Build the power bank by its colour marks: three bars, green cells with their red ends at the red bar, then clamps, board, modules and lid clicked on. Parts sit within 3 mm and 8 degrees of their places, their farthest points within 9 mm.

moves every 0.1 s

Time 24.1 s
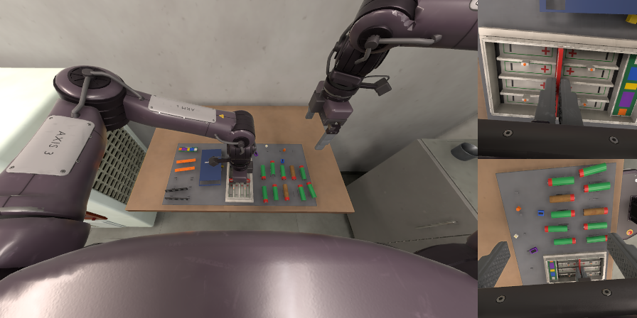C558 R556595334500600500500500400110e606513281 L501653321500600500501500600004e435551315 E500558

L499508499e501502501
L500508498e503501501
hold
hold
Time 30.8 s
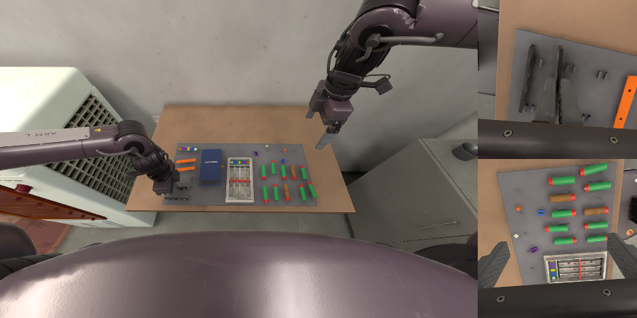C558 R556594334500600500500500400110e607513280 L439651311500600500487500599004e381549279 E500558

L505478501
L515484505500501500500
L525493510500502499500
L535498514500502499500
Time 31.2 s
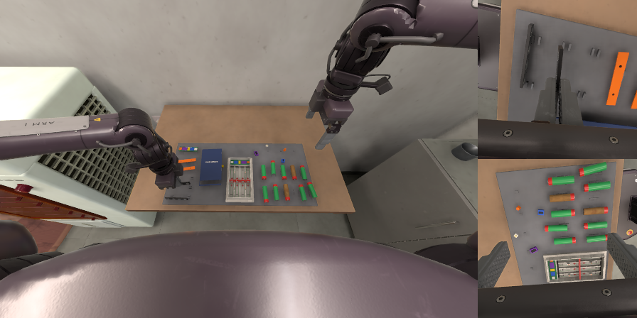C558 R556594334500600500500500400110e607513280 L445644314501600500489500599004e384547284 E500558

L542499517500502499500e532497537
L545499517500503499500e535498536
L545499517501503498500e538499532
L545499517501502498500
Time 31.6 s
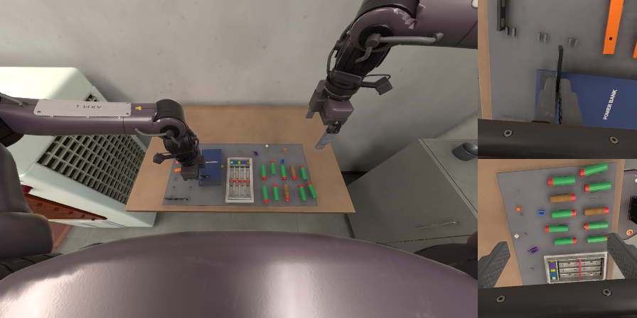C558 R556594334500600500500500400110e606513280 L464644322502600500493500600004e399546299 E500558

L545499517501503498500
L544500517
L544499518500503499500
L544499517500503498500
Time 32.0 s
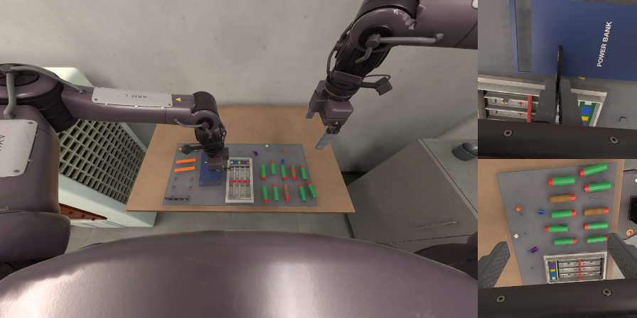C558 R556594334500600500500500400110e607513280 L484644330504600500497500600004e416547310 E500558

L542499516501502498500e539501513
L535499514501502499500
L526500510501502499500
L515503505500501499500
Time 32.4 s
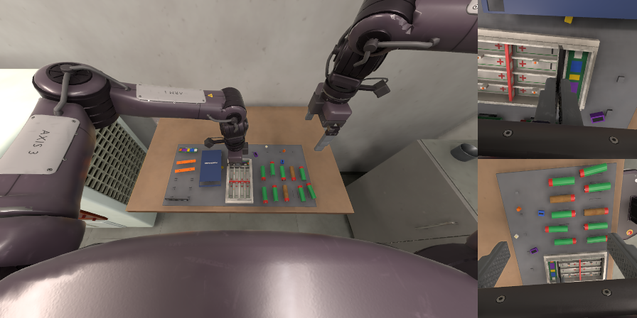C558 R556596334500600500500500400110e606513280 L500646337506600500500500600004e431550314 E500558

L505504502
L500503500
L499501500
hold
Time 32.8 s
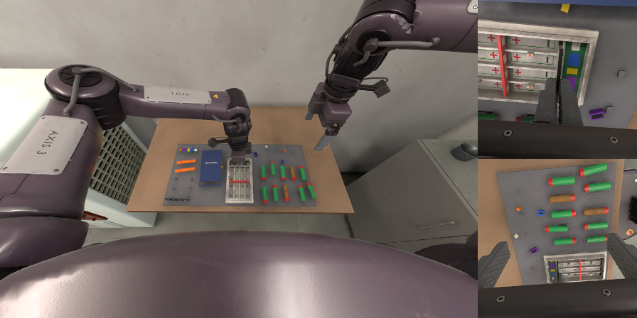C558 R556596334500600500500500400110e607513280 L502648338506600500500500600004e433551314 E500558

hold
hold
hold
L498499498
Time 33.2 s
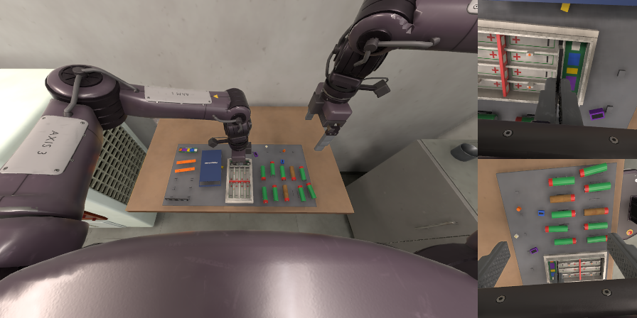C558 R556596334500600500500500400110e606513280 L502648338506600500500500600004e433551314 E500558

L497499498
hold
hold
hold
L499502499
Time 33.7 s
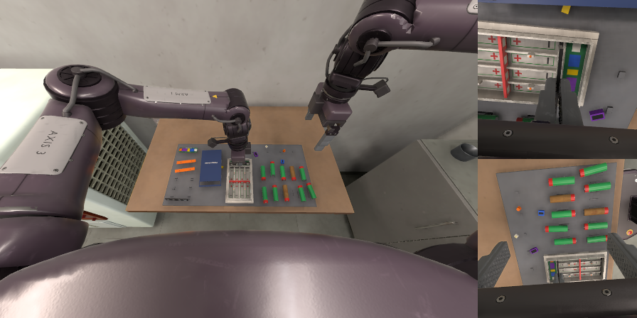C558 R556596334500600500500500400110e607513280 L502648338506600500500500600004e433551314 E500558

L499504499
L498504499
L498502499
L496501499
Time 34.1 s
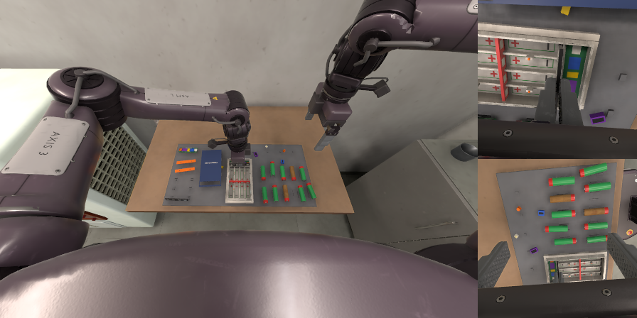C558 R556596334500600500500500400110e606513280 L501649338506600500500500600004e433552314 E500558

L495500499
L496500499500501502500
L497501499500500505500
L497502499500500507500
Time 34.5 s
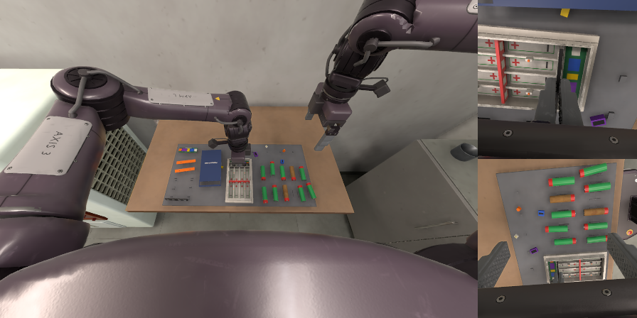C558 R556596334500600500500500400110e606513280 L501650338502600500501500600004e434552314 E500558

L497502499500500506500
L498503499
L498504499500500499500
hold
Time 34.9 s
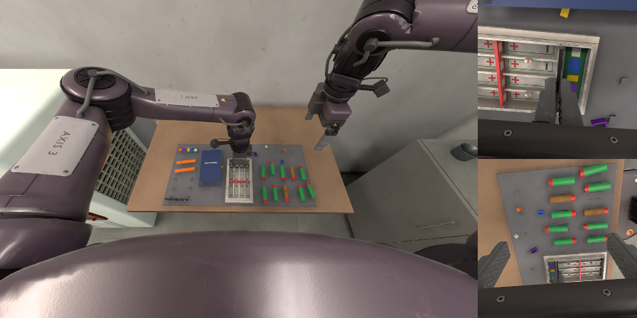C558 R556596334500600500500500400110e606513280 L501651338500600500501500600004e437552315 E500558

L498502499
hold
hold
L498504499
